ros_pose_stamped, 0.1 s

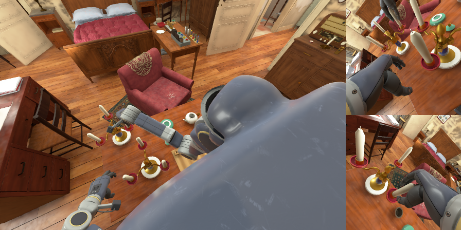R 529 -87 248, 6 3 -100, 100 4 6, 31, tips 15 24 125, 24 69 126, 7 70 125, -10 41 62, -22 39 56. L 302 151 204, 0 0 -100, -86 51 0, 65, tips 15 -6 124, 24 -87 126, 6 -87 125, -10 -40 66, -22 -39 60. Base. Head -45 57. Camera 82 -49 871, 38 -38 -84, -71 -71 0
right_pose: {position: {x: 0.5287, y: -0.0873, z: 0.2476}, orientation: {x: 0.692, y: 0.721, z: 0.032, w: 0.014}}
right_gripper: {position: 0.0308}
right_thumb: {thumb_x: 0.0152, thumb_y: 0.0241, thumb_z: 0.1246}
right_index: {index_x: 0.0240, index_y: 0.0693, index_z: 0.1256}
right_middle: {middle_x: 0.0069, middle_y: 0.0705, middle_z: 0.1252}
right_ring: {ring_x: -0.0099, ring_y: 0.0411, ring_z: 0.0623}
right_little: {little_x: -0.0217, little_y: 0.0389, little_z: 0.0562}
left_pose: {position: {x: 0.3020, y: 0.1507, z: 0.2036}, orientation: {x: 0.496, y: -0.868, z: 0.002, w: 0.001}}
left_gripper: {position: 0.0653}
left_thumb: {thumb_x: 0.0148, thumb_y: -0.0065, thumb_z: 0.1244}
left_index: {index_x: 0.0239, index_y: -0.0869, index_z: 0.1256}
left_middle: {middle_x: 0.0064, middle_y: -0.0867, middle_z: 0.1254}
left_ring: {ring_x: -0.0102, ring_y: -0.0402, ring_z: 0.0659}
left_little: {little_x: -0.0216, little_y: -0.0388, little_z: 0.0598}
base: {forward: 0.0000, left: 0.0000, turn_left: 0.000}
head: {pan: -0.785, tilt: 1.001}

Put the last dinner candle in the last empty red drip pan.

right_pose: {position: {x: 0.5287, y: -0.0874, z: 0.2476}, orientation: {x: 0.692, y: 0.721, z: 0.032, w: 0.014}}
right_gripper: {position: 0.0306}
right_thumb: {thumb_x: 0.0150, thumb_y: 0.0243, thumb_z: 0.1247}
right_index: {index_x: 0.0236, index_y: 0.0697, index_z: 0.1255}
right_middle: {middle_x: 0.0070, middle_y: 0.0710, middle_z: 0.1252}
right_ring: {ring_x: -0.0099, ring_y: 0.0413, ring_z: 0.0649}
right_little: {little_x: -0.0207, little_y: 0.0389, little_z: 0.0586}
left_pose: {position: {x: 0.3019, y: 0.1507, z: 0.2035}, orientation: {x: 0.496, y: -0.868, z: 0.002, w: 0.000}}
left_gripper: {position: 0.0656}
left_thumb: {thumb_x: 0.0149, thumb_y: -0.0061, thumb_z: 0.1244}
left_index: {index_x: 0.0239, index_y: -0.0871, index_z: 0.1256}
left_middle: {middle_x: 0.0064, middle_y: -0.0869, middle_z: 0.1254}
left_ring: {ring_x: -0.0103, ring_y: -0.0403, ring_z: 0.0651}
left_little: {little_x: -0.0213, little_y: -0.0387, little_z: 0.0599}
base: {forward: -0.0001, left: -0.0001, turn_left: 0.000}
